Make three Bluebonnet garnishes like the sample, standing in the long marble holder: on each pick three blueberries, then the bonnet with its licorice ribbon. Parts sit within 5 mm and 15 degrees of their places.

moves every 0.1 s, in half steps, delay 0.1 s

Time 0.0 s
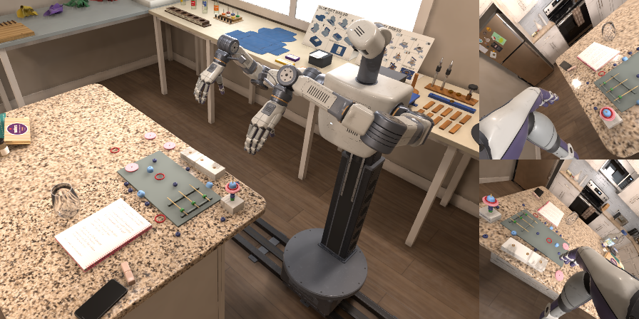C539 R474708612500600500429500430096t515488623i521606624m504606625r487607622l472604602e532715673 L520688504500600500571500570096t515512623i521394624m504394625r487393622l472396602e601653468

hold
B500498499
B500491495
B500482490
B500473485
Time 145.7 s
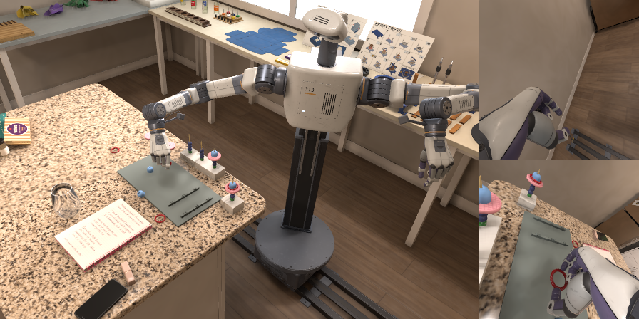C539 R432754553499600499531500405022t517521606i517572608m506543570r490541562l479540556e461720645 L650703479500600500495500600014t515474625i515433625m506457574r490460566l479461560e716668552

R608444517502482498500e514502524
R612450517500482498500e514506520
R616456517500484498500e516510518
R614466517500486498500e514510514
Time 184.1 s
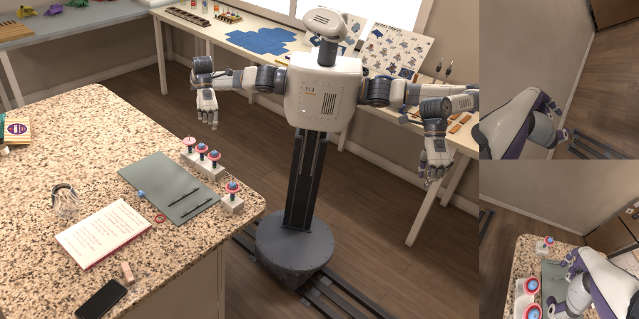C539 R478709562499600500526501403040t515509617i515585618m506543574r490540566l479539560e458709649 L650703479500600500495500600014t515474625i515433625m506457574r490460566l479461560e716668552

R538472466498494498500
R524482480498496498500
hold
hold
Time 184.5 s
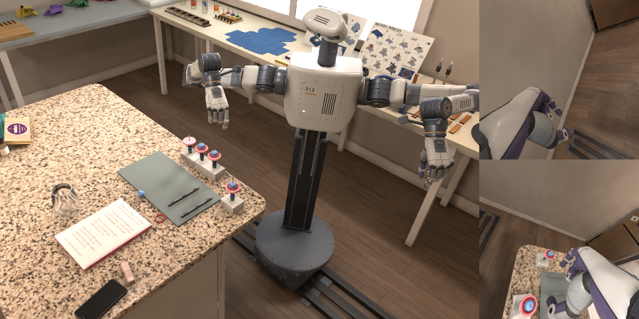C539 R487703554500600500531500405040t515509617i515585618m506543574r490540566l479539560e452700640 L650703478500600500495500600014t515474625i515433625m506457574r490460566l479461560e716668552

hold
B500499499
B498496494
B493491485
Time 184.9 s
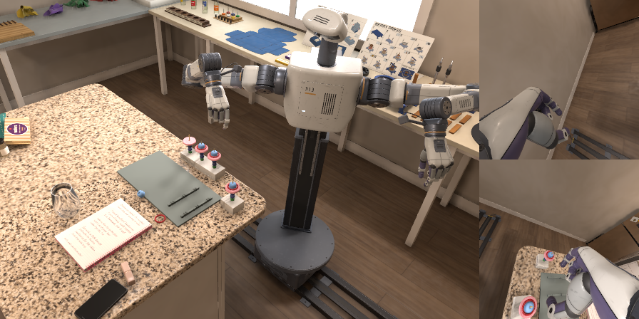C539 R487703554500600500531500405040t515509617i515585618m506543574r490540566l479539560e452699640 L650703479500600500495500600014t515474625i515433625m506457574r490460566l479461560e716668552

B488483474
B485475462
B481468452
B478461442
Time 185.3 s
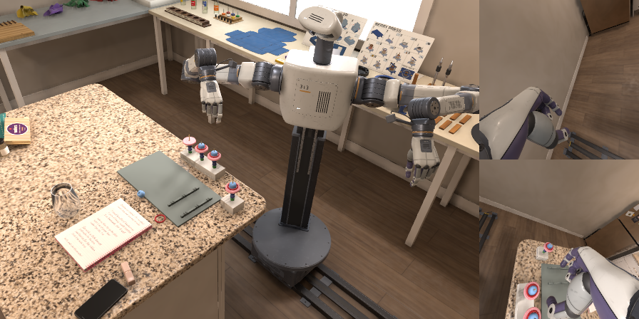C539 R478703566500600500525500403040t515509617i515585618m506543574r490540566l479539560e448699654 L636703480499600501502499600014t515474625i515433625m506457574r490460566l479461560e706668548

B476454435
B476448429
B477443424
B478439420
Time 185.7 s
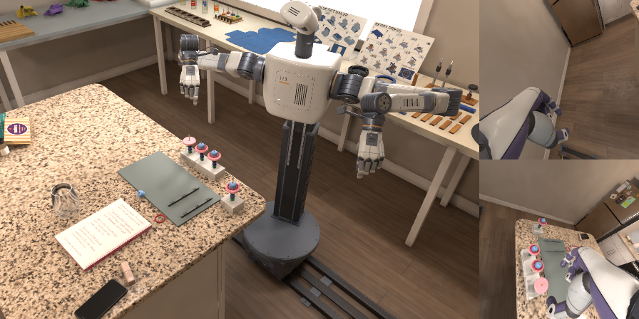C539 R455703602500600500507500400040t515509617i515585618m506543574r490540566l479539560e442700694 L594703488500600501520499598014t515474625i515433625m506457574r490460566l479461560e676668542

B481436418
B486434418
B490434418
B494437421
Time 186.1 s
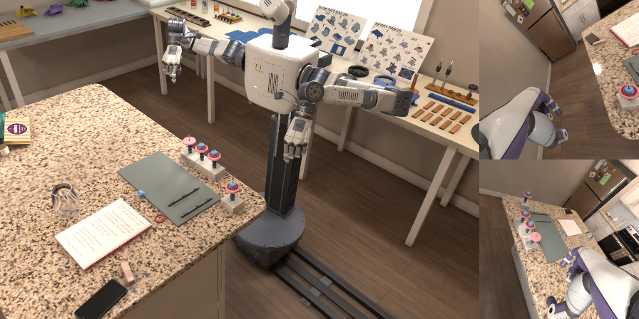C539 R430703650500600500483500401040t515509617i515585618m506543574r490540566l479539560e440700742 L539703506500600501543499590014t515474625i515433625m506457574r490460566l479461560e631668540

B498441426
B501446432
B503453440
B505461449
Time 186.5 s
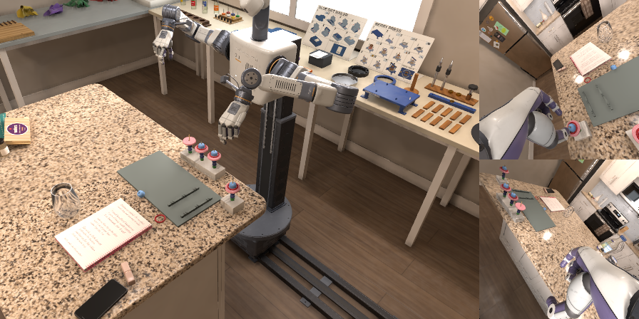C539 R413703694500600499462499408040t515509617i515585618m506543574r490540566l479539560e443700782 L488703531501600500561499579014t515474625i515433625m506457574r490460566l479461560e586668543

B505469458
B504477468
B503485479
hold
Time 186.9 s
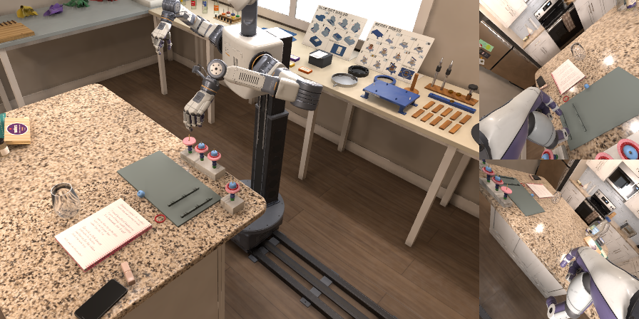C539 R407703719500600499451500413040t515509617i515585618m506543574r490540566l479539560e448700802 L461703548501600500571499571014t515474625i515433625m506457574r490460566l479461560e559668547

hold
hold
hold
hold
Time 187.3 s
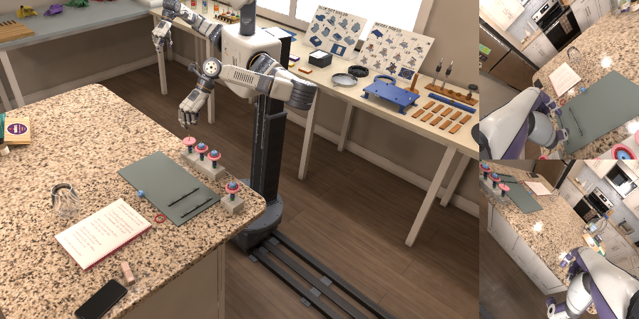C539 R407703721500600500449500414040t515509617i515585618m506543574r490540566l479539560e449700804 L458703549500600500572500570014t515474625i515433625m506457574r490460566l479461560e556668548

hold
hold
hold
hold
